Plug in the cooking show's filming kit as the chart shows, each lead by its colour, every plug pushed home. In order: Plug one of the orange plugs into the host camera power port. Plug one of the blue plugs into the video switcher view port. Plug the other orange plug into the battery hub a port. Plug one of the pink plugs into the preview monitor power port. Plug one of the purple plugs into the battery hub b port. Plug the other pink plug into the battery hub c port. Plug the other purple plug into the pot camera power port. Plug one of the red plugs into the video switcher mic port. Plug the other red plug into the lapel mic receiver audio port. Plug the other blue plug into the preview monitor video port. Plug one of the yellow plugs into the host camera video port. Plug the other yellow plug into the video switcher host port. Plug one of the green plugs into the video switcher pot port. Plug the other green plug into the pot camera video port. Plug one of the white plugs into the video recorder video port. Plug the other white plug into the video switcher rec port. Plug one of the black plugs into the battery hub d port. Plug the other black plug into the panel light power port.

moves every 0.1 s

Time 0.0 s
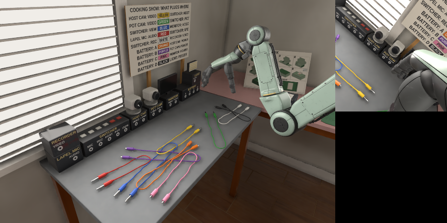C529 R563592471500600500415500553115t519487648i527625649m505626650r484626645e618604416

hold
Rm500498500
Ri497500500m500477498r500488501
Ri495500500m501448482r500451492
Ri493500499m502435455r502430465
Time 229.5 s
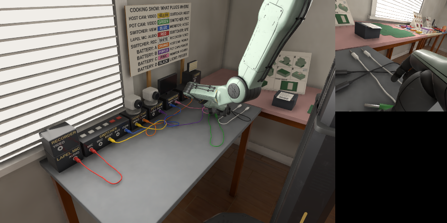C529 R582652516528589535595480475046t522513648i520603650m508553590r486548580e575577430

R489502503t495495500
R489502503t495493500
R489502503t495491500
R489503503t495490500
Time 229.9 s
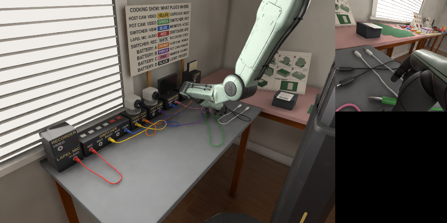C529 R577652517529589535595480475045t520514649i520603650m508553590r486548580e573576433

R490502503t496490500
R495498502t496489500
R499494501t496489499
R501494500
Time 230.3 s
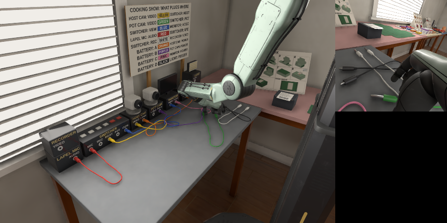C529 R575650518528590534595479475055t516503648i520603650m508553590r486548580e572576434

Rt502502500
Rt503506500
Rt503506501
hold
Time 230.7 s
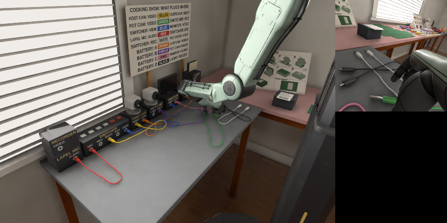C529 R576650518529589534595479475051t519508649i520603650m508553590r486548580e572576434

hold
hold
hold
R494498496501500502500t501502500i500495494
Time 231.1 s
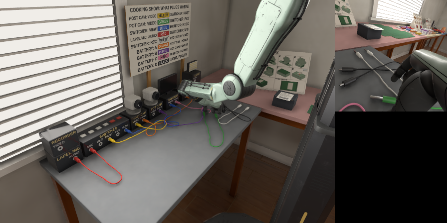C529 R575650518528589534595479475050t519509649i520602650m508553590r486548580e572576434

R488496492503500504500t501504497i500492489
R483494488505500506500t501508490i502490484
R479493486505499508500t501511482i502491486
R477494486505499508500t502509483i502491492
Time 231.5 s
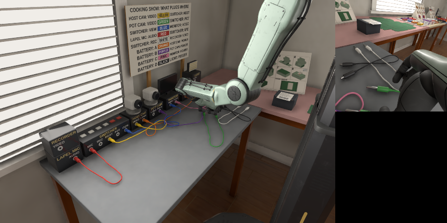C529 R566647512519589541596491475031t521520636i522589632m508553590r486548580e574578427

R478496488505500507500t501508489i501491497
R484500494504500506500t501508496i501494500
R490503499502500504500t500510499i500495500
Ri501495500
